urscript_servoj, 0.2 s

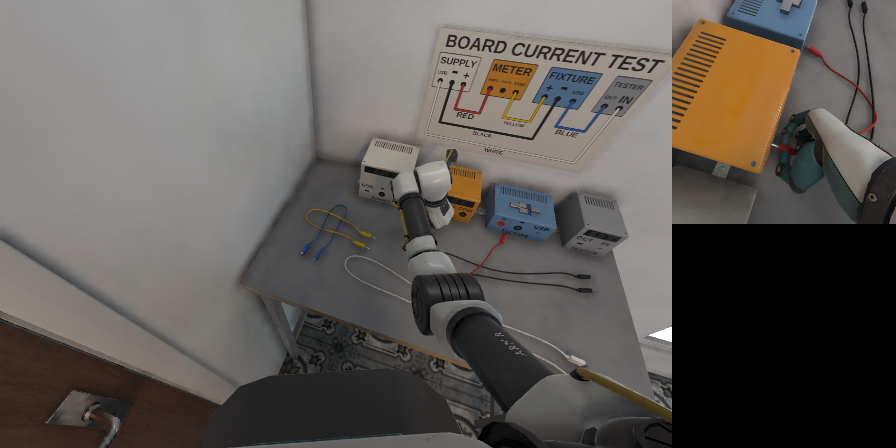R joints 39 2 51 -17 -80 130, 612 -311 23, 52 21 -83, -42 -79 -45, 0, tips 16 37 105, 22 57 108, 6 45 63, -11 43 56, -22 42 51. Torso joints 435. Base. Head -3 52. Camera 67 -7 681, 62 -3 -78, -6 -100 0
servoj([0.6844, 0.0331, 0.8885, -0.2906, -1.4043, 2.2642])
rq_move(255)
set_thumb([0.016, 0.037, 0.105])
set_index([0.022, 0.057, 0.108])
set_middle([0.006, 0.045, 0.063])
set_ring([-0.011, 0.043, 0.056])
set_little([-0.022, 0.042, 0.051])
set_torso([0.435])
set_base([0.000, 0.000, 0.0000])
set_head([-0.0576, 0.8990])

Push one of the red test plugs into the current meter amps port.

servoj([0.7153, 0.0350, 0.8428, -0.2911, -1.3819, 2.2658])
set_thumb([0.021, 0.052, 0.098])
set_index([0.022, 0.040, 0.096])
set_little([-0.022, 0.041, 0.051])
set_base([0.000, 0.000, 0.0005])
